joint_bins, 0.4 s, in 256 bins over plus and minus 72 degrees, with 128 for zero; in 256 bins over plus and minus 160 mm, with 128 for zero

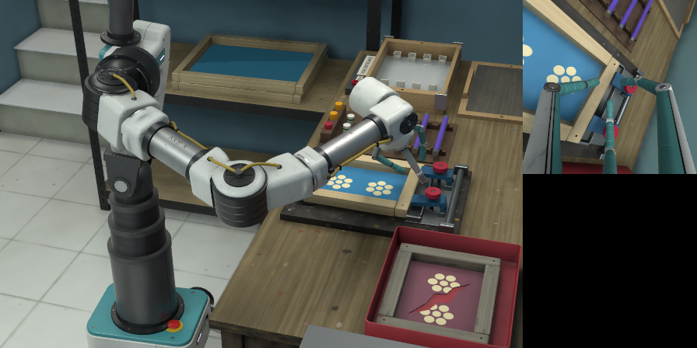R joints 86 36 -72 87 -94 65 -132, 682 20 81, 30 50 -81, 95 -10 29, 47, tips 0 -30 199, 26 15 199, -26 15 199. Torso joints 248. Camera 726 -1680 1096, -20 83 -52, 98 21 -3

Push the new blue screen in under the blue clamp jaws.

134 129 125 118 134 148 125 69 128 128 128 128 128 128 128 128 128 128
